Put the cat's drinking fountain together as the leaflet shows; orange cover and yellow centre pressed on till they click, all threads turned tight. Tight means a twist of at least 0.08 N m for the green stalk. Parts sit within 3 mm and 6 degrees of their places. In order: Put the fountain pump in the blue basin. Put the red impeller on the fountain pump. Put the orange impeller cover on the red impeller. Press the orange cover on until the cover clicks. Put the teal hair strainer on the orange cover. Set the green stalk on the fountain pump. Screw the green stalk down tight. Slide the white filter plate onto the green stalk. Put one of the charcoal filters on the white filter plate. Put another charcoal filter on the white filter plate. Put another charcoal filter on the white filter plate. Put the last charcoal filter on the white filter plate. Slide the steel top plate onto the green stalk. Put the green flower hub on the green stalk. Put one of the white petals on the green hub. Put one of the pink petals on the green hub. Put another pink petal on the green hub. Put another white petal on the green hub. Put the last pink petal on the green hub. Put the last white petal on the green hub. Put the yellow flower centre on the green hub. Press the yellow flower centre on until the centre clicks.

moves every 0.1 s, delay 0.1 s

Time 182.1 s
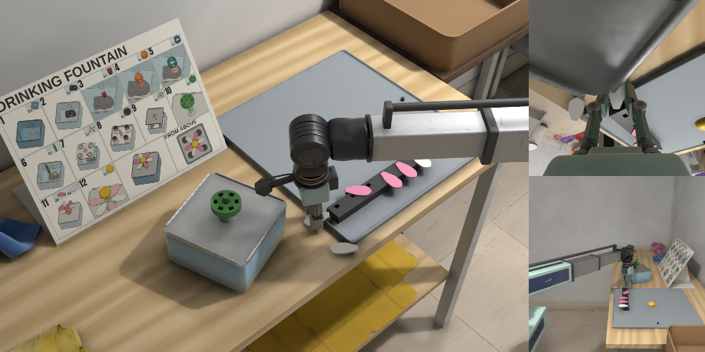C547 R527770480509599510481491598026e546714475

R496438499498500506500
R485433496498501508500
R474433493498502509500
R462438489498504509500
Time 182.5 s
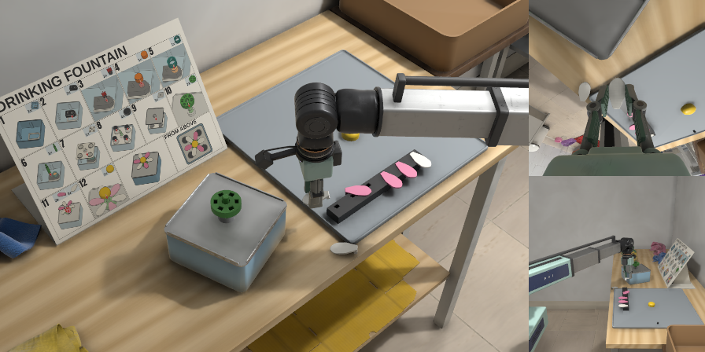C547 R523750479502600508482492598026e547695475

R453442487498504508500
R447446485498504508500
R443450484498504507500
R441452484498504507500
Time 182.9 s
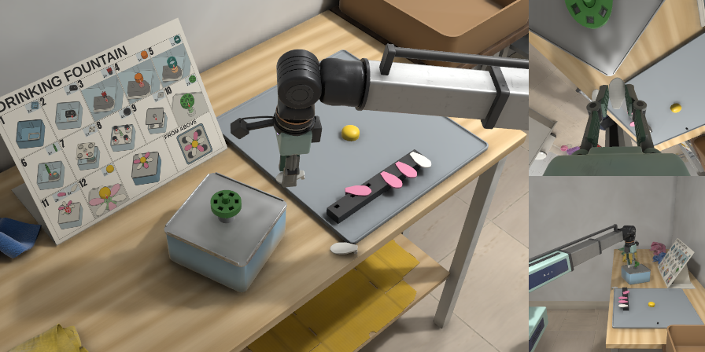C547 R511734476494600507486493599026e540683473

R439454483497505508500
R438457482497505508500
R437462482497505509500
R438479482497505511500
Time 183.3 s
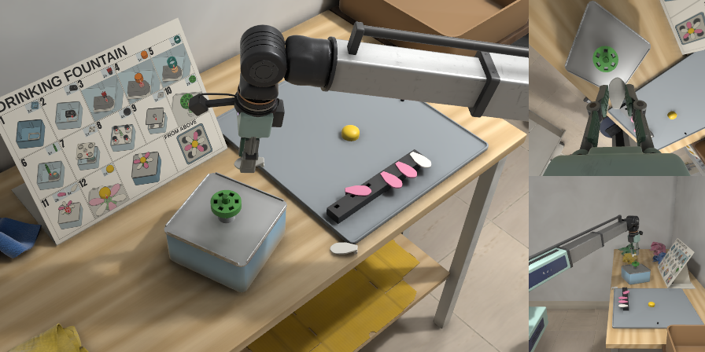C547 R492720470487599504492495600026e526670470

R442501484496504512500
R458529489496503512500
R475549494496502511500
R490554497497501509500
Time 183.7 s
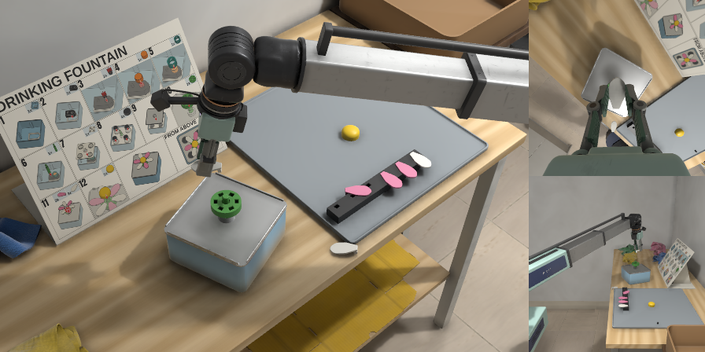C547 R475723466475597501497498600026e514672466

R497547499
R500530500
hold
hold
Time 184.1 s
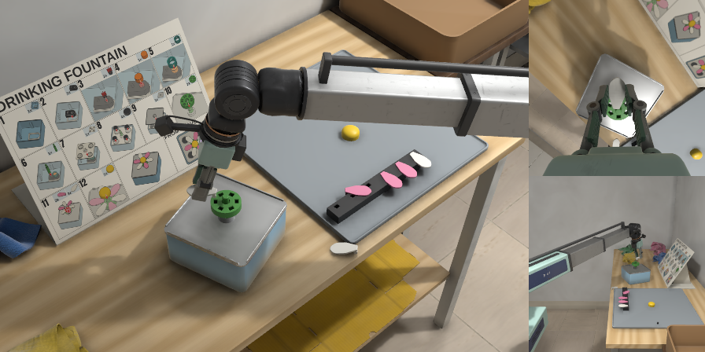C547 R474735465470595500497500600026e516683467

R500502500
R500501500
hold
hold
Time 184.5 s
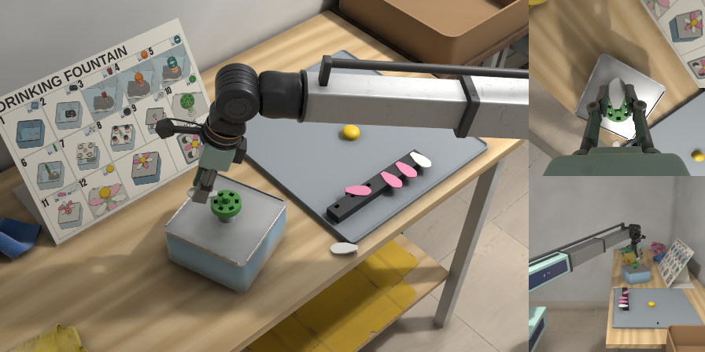C547 R474735465470595500497500600026e516684467

R501502501501499501500
R501504501501497501500
R501506501
R501507501
R500507500
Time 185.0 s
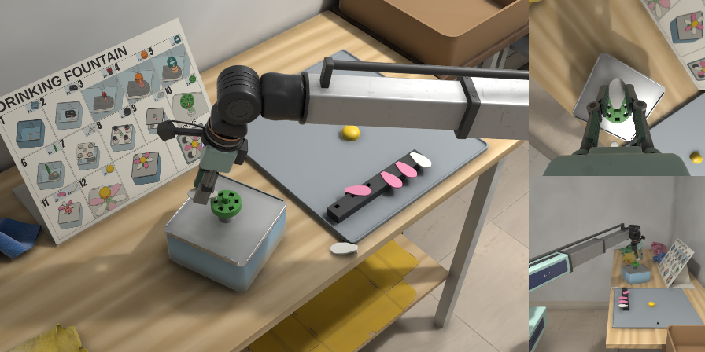C547 R474736466469595500495499600026e517685467

R500507500
R500507500
R500507500
R500507500
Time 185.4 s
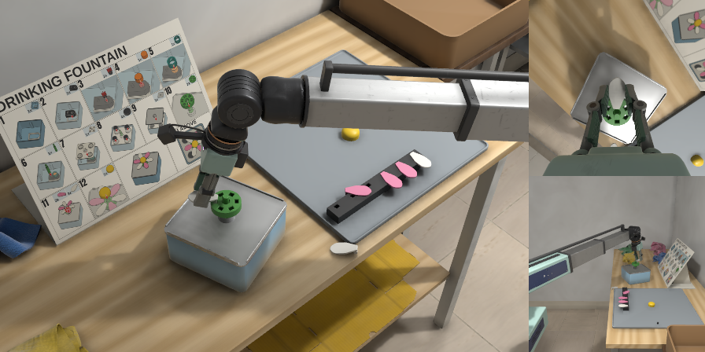C547 R474739466469595500495499600026e517687467

R500507500
R500506500
hold
hold
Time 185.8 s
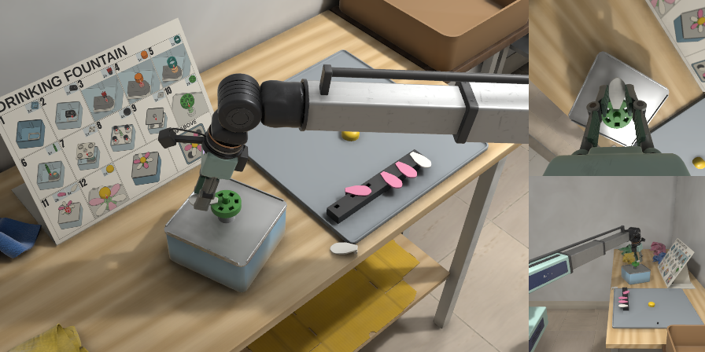C547 R474741466469595500495499600026e517689467

hold
R500500500500500500510
R500500500500500500507
hold
